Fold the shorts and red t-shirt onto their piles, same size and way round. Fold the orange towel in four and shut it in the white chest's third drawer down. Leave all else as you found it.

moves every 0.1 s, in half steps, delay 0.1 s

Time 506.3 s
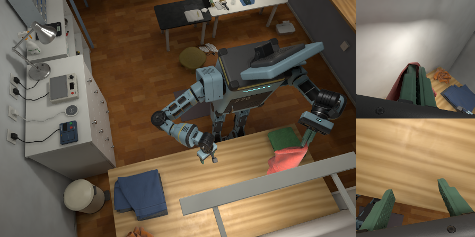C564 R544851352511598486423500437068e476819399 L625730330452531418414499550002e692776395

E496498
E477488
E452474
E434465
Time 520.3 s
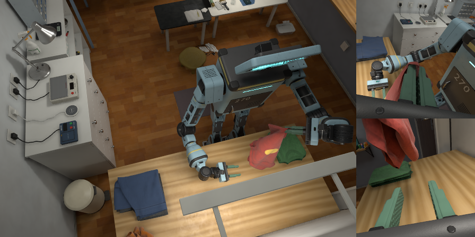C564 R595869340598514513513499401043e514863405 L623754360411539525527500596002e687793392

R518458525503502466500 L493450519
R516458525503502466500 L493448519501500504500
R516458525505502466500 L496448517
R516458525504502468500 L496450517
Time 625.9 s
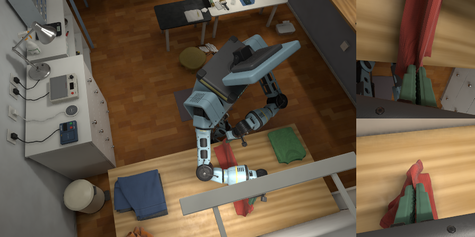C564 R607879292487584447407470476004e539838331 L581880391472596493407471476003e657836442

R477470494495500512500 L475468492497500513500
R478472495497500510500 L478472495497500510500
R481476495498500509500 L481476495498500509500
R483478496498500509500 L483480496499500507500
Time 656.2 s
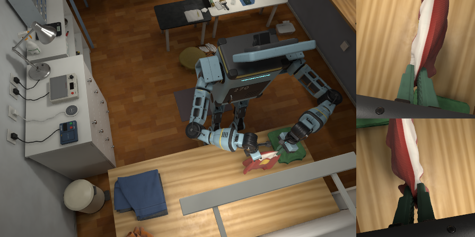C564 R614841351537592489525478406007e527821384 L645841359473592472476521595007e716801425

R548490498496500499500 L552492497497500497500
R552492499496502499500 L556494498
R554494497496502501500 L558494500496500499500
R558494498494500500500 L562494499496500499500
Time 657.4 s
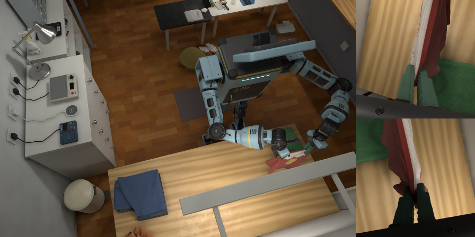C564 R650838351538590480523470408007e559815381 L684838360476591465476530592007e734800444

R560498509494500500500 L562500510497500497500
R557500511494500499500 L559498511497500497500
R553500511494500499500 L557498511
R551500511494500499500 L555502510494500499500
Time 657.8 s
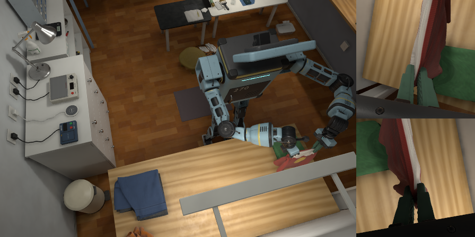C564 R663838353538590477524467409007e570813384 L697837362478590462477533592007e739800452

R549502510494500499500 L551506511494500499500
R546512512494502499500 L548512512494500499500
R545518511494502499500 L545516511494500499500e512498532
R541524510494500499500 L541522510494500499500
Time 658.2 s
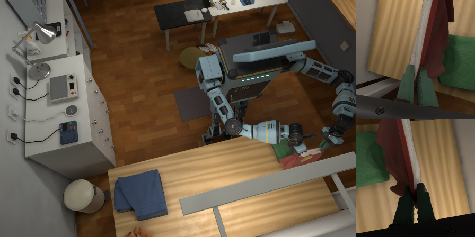C564 R673839356538589474523463410007e579811387 L708839364478588459477537590007e742801459

R537522509495498497500 L537522509494500499500
R531524508495500497500 L531526510496500499500
R525516506 L527518507496498499500
R515508506 L515510504
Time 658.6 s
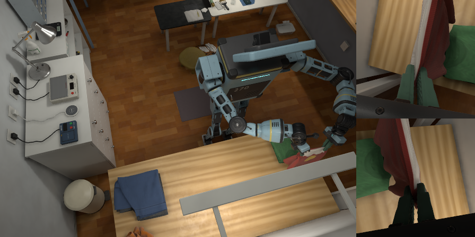C564 R681844357540587471522460411007e585812391 L716844366479587456478540589007e744802465

L506504501499500498500
hold
hold
R500500500
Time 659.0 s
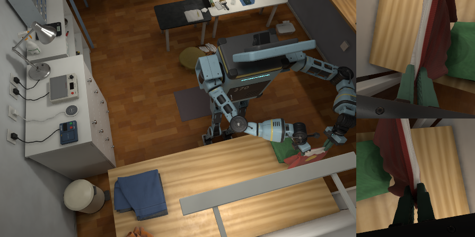C564 R682845358540587470522460411007e587812392 L717845366480587455478541589007e745802466

hold
hold
hold
hold
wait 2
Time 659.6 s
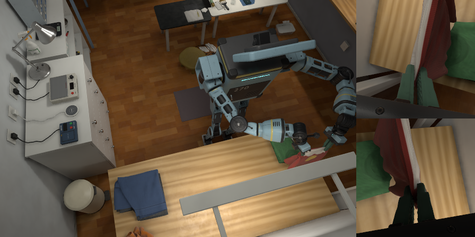C564 R682845358540587470522460411007e587812392 L717845366480587455478541589007e745802466

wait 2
R499508506498500501500 L499506506498500501500
R497514512496500501500 L495514511
R494520515496500499500 L496518515496500499500
R494520515494500499500 L494520517494500499500
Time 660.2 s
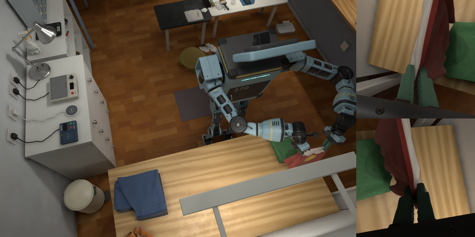C564 R682847360540586469522458412007e586814392 L716847368479586454478541588007e745803468

R494522515494500499500 L493522519494500499500
R495524519494500499500 L493524521496500499500
R495526521494500499500 L493524521494500499500
R492526523494500499500 L494526523494500499500
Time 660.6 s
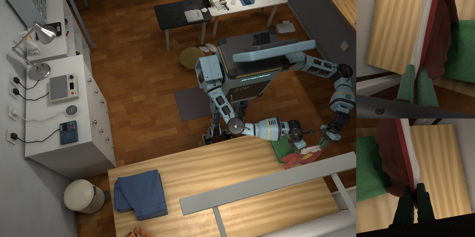C564 R681852363540585466522454414007e584818392 L715852372480585451478545587007e746804473

R492528525496500499500e486516497 L494526525494500499500
R493528527494500499500 L493528527494500500500
R493528527494500499500 L493528529494500499500
R493528529494500499500 L492528531494500499500
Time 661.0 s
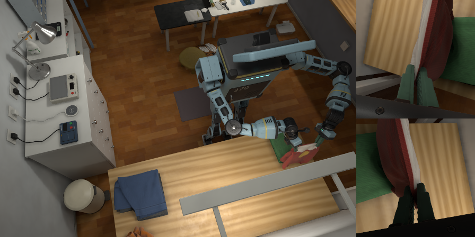C564 R679858369541583462522451416007e581823391 L714858378481583447478549585007e748805479

R492528531494500499500 L492528533494500499500
R491530535494500499500 L492530533494500499500
R490530532494500499500 L492530533494500499500
R490530532494500499500 L491530535494500499500
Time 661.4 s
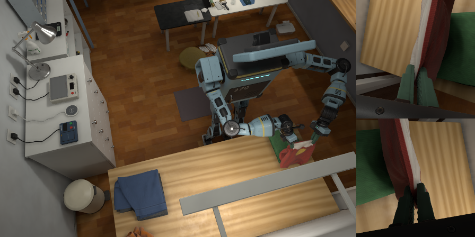C564 R677864376542581459521447418007e578828393 L712864384482581444479553582007e748805486

R491530535494500499500 L491532535494500499500
R491532537494500499500 L491532535492500498500
R491532535492500498500 L491532535492500498500
R492532533492500498500 L493532537494500499500
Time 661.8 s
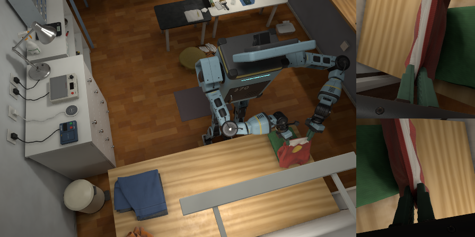C564 R675871383543579456520444420007e576833395 L710871392483578440480557580007e749805492

R492532533492500498500 L491530535492500498500
R492532533492500500500 L492532533492500498500
R492532531490500498500 L492532531490500498500
R492532533490500498500 L494532531490500498500
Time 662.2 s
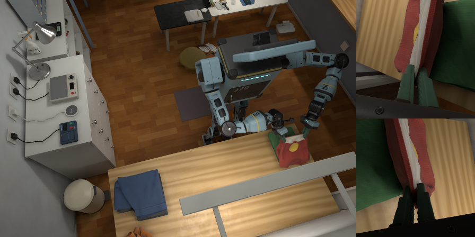C564 R673878391544575451520439424007e575838397 L708878399484575436480561577007e748805497

R490532531490500498500 L492532531490500498500
R492532531490500498500 L492532531490500498500
R493532529490500498500 L493530529490502498500
R493530527490500498500 L493530529490502498500
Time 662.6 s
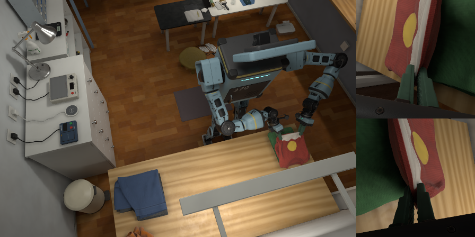C564 R672885397546571446519433428007e574843401 L706885406486571431481567572007e748806500

R493528527492500498500e501514513 L493530529492500498500
R493528527492500498500 L493528527492500498500
R494526525490500498500 L494524525490500498500
R494526525490500498500 L494524525490500498500
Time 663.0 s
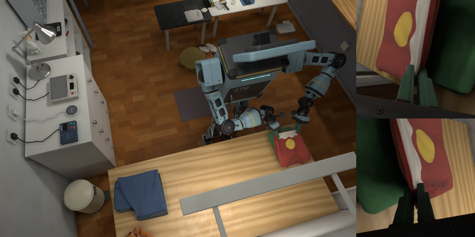C564 R670891403547567442518428432007e574847404 L705891412486567427483571568007e748807503

R494524523492500498500 L494522523490500498500
R495522521492500498500 L495522521490500498500
R495520519492500498500 L495520519492500498500
R495518519492500498500 L496518517492500498500
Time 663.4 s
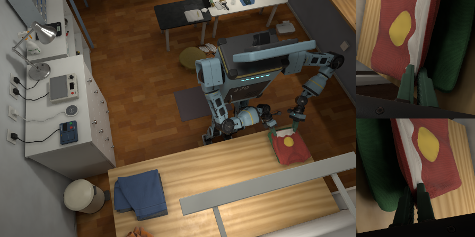C564 R669896408548562438517424437007e574851408 L703896417488562423484576563007e747810504

R496518517492500498500 L496516515492500498500
R496516515494500499500 L496516515494500499500
R498508510 L498510510
hold
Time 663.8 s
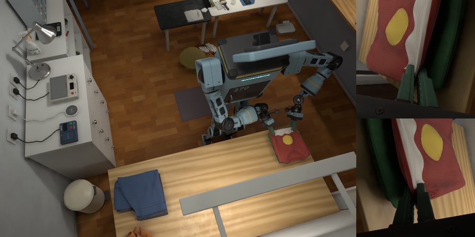C564 R668900412549559435516421440007e575853411 L703899420488558420485579559007e746813505

hold
hold
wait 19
R497498503 L497500505
R496498507498502500500 L495498511
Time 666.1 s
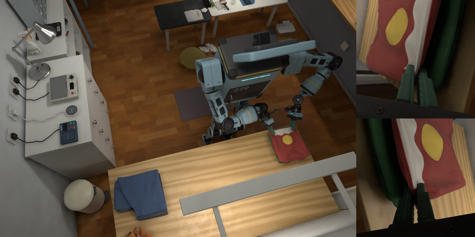C564 R668900412549559435516421440007e575854411 L703899420489558419485579559007e746813505

R495498511 L495498513
R497498514 L495498513
R497496512 L495498513
R498496510 L495498511
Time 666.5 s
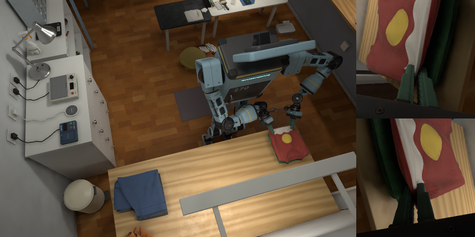C564 R667899414548558434515421441007e575854412 L701899423488558420485579560007e746812506

R499498506 L499498506
hold
hold
L500500500
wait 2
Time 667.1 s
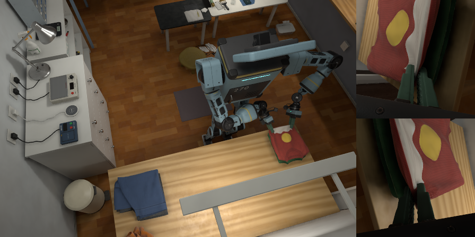C564 R667899415548558435515421441007e575855413 L701898424488559420485579560007e746811506

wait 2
R499496498500500500513 L501494496500502500513
R499492496e502492490 L502490492
R501492496 L501492494
L500498498
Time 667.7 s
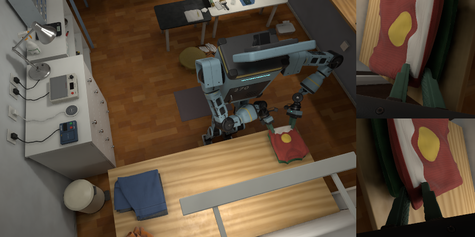C564 R667898414548558434515421441020e575854412 L701897423488559420485579560020e746810506

R500500502502500500500
R500500502
hold
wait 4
B497500500
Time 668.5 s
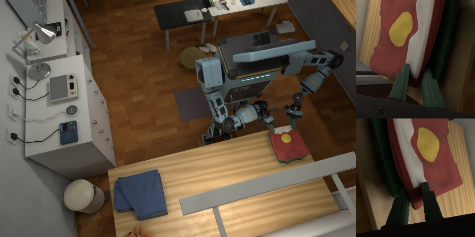C564 R667897415548559435515421440020e575854411 L701897423488559420485579560020e746810506

B486500500
B471500500
B458500500
B454500500
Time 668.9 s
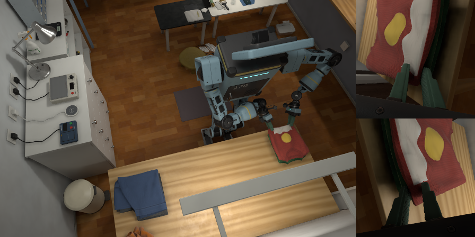C564 R665898422548559435515422440020e574853417 L699897430488559420485578560020e745810512

B459500500
B474500500
L502502492
hold
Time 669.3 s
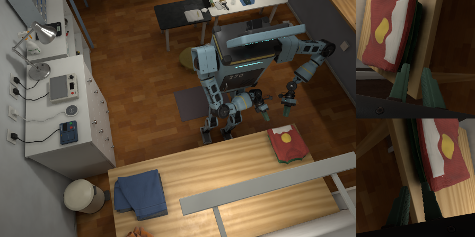C564 R661897438548558435515421440020e569854433 L695897447488558420485579559020e741810528

hold
hold
hold
hold
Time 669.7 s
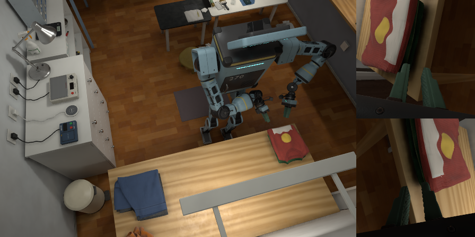C564 R661897436548559435515421440020e569853433 L696897445488559420485579560020e741810528

hold
hold
hold
hold
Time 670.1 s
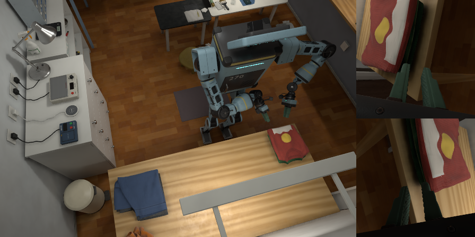C564 R661898436548559435515421440020e569854433 L696897445488559420485579560020e741810528

R490494498504500499500 L504490499503496505503
R479488493506498500504 L509480498504492509504
R472486489508498500500 L511472497505488512500
R470486488511498499500 L513470499507488514500
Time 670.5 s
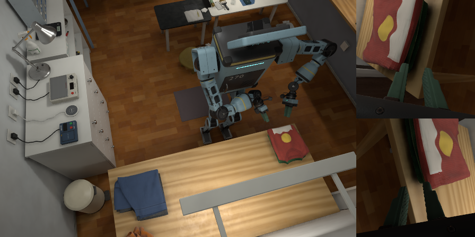C564 R658896435549561437515423438024e567853431 L697894445488560421479577561024e741808528

R470482486513500499500 L513468497508486517500
R469482484513498499504 L514468495508486517505
R468484481513498497500 L514468495508484518500
R466486481513498497503 L512470495510484519500
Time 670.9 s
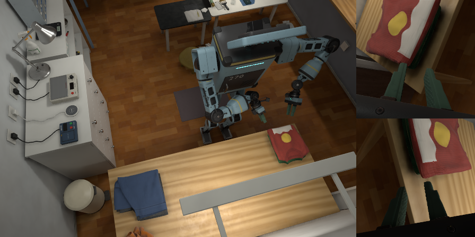C564 R652892432550566444515429431028e559852426 L700887444489563423464570562029e742801530

R466486479515498498500e454482472 L508472492510482519500
R469490478517498498503 L507478489510480519503
R469494476517498498500 L507482487510478517500
R470494474519498499503 L507484489513476516500
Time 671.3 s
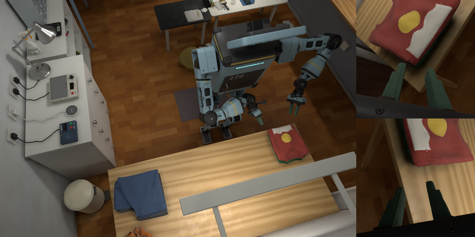C564 R645890428552571453515438423034e548849420 L702882442490567426446559560032e742796531

R470494472519498499500 L505484487513474514500
R469494469519498497503 L505484487513472514500
R470494465519500497500 L505486487513472514500
R472494464519500497503 L503486486515472514503
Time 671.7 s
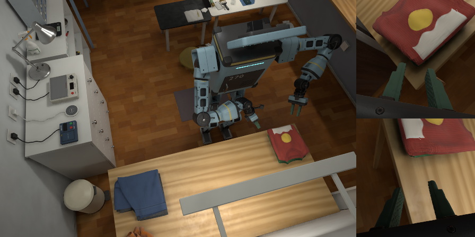C564 R638888421554576464515449415040e537845416 L703878440497573432429546553032e742796530

R475496462519498497500 L502486484515472514500
R476496459519498497503 L502488484513472514500
R476496457521498497500 L500490484513474514500
R478496457521498497503 L500490484513474514500
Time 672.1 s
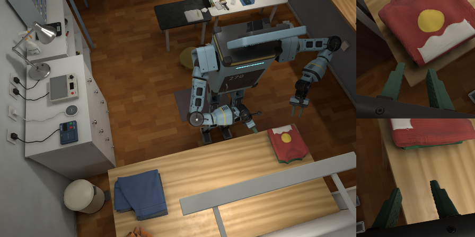C564 R632887413556579476514462409046e527840413 L703876436502580440415533541035e742799528

R480496456519498497500e471462482 L500490484513474514500
R483496454519498499503e477464484 L498492483513474514503
R483496452519498499500e483470487 L496494483513474514500
R485496453517498496503e486474490 L495494480511474513500
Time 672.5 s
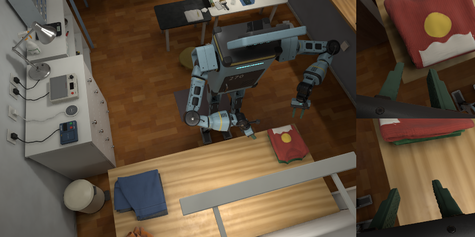C564 R628886403557581488515476404052e521832410 L703874433504586449406520526038e743805523

R489498456517498498500 L492496482511476513500
R489498456517500498500 L490496481511478513500
R492498457515500498500 L492498482510478511500
R492500459515498498504 L492498482510480509503
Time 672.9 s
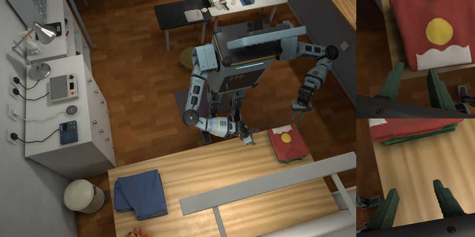C564 R625886393559581499515487402055e519827408 L701873429504590457401509510038e742811517

R496498460513498497500 L492498483510482509500
R497498462513500497500 L489500485508484508500
R498500468511500499500 L491500485506484508500
R497500472509500498500 L491500487506486508500
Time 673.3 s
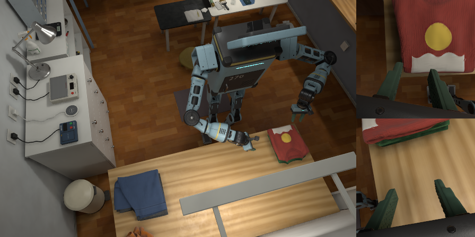C564 R624886385561579507516497401059e520827407 L699872425503593464400503498041e741817510

R498498483 L494500492
R500500494502500500500
hold
hold
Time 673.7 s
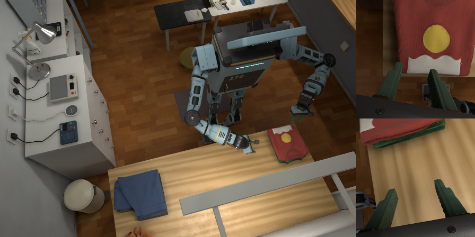C564 R624885382561579510516500401059e522827407 L698872424502594466400500493041e740819507

hold
B501499500
B501496500
B502494500
B503491500
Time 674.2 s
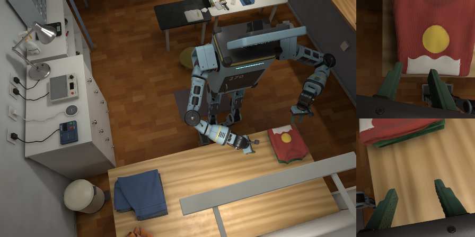C564 R623885381561579510516500401059e521827407 L698873423502594466400500493041e739819507

B504488500
B504486500
B505484500
B506481500
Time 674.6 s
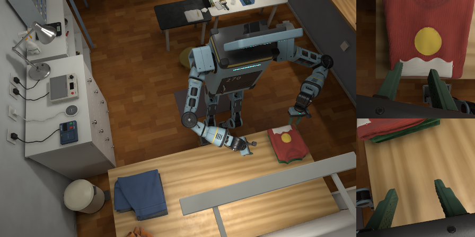C564 R619885378561579510516500401059e517827404 L693872420502594466400500493041e735819504

B506479500
B507477500
B508475500
B509473500
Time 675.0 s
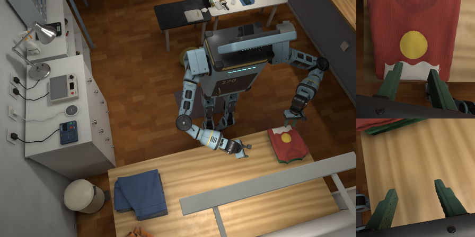C564 R610885373561579510516500401059e509827399 L684872415502594466400500493041e727819499

B509471500
B509469500
B510467500
B510466500
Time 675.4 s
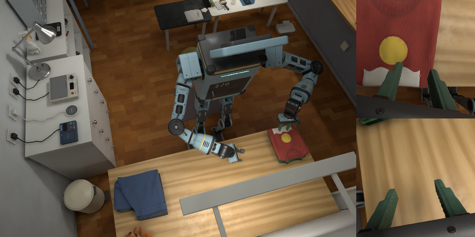C564 R599885366561579510516500401059e498827393 L673872408502594466400500493041e716819492

R500500500 B511465500
B511464499
B512462499
B512461500
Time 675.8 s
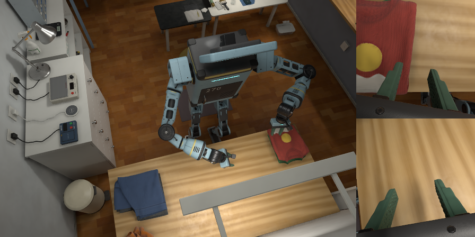C564 R585885358561579510516500401059e484827384 L659872400502594466400500493041e702819484

B512461500
B512460500
B513460500
B513459500
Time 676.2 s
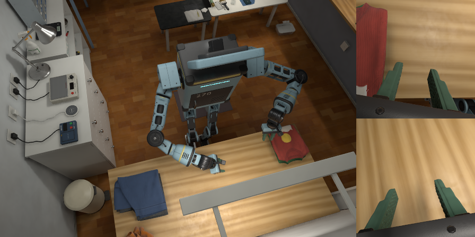C564 R570885349561579510516500401059e469827375 L644872391502594466400500493041e687819475

B512459500
B512459500
B512460500
B513461500
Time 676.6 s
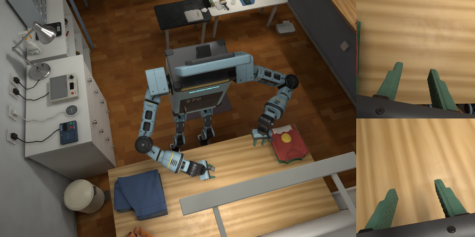C564 R554885339561579510516500401059e453827366 L628872381502594466400500493041e671819465

B513461500
B512462500
B511463500
B511463500
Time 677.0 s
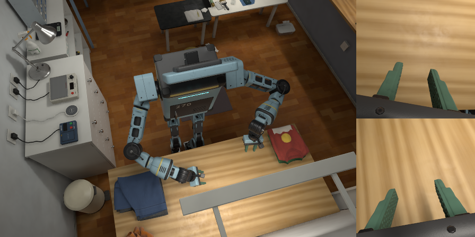C564 R539886330561579510516500401059e438827356 L613872371502594466400500493041e657819456

B511465500
B510466500
B510468500
B510469499
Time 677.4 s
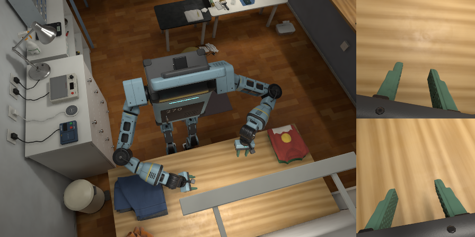C564 R525885322561579510516500401059e425827348 L600873363502594466400500493041e643819448

B509471499
B508473500
B507476500
B507478500
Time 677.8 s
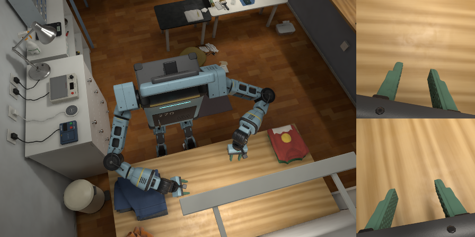C564 R514885315561579510516500401059e413827341 L589872357502594466400500493041e632819440

B506480500
B506482500
B505484500
B504487500
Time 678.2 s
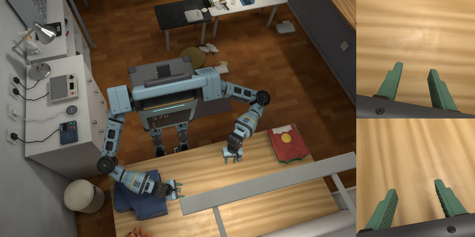C564 R507885310561579510515500401059e405827336 L581872352502594466400500493041e624819435

B503489500
B502492500
B502495500
B501497500
